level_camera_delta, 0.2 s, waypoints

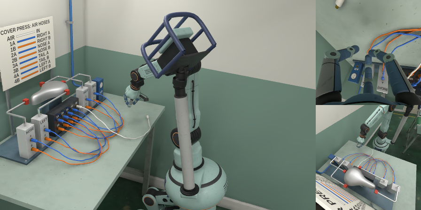R -96 800 1600, -21 91 36, -83 3 -55, 18, tips 0 -34 146, 8 4 147, -7 4 147. Base. Camera 919, 4 44 90, 100 -10 0

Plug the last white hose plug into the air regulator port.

R543517517499519498499t500499500i500500500m500500500 B500500500
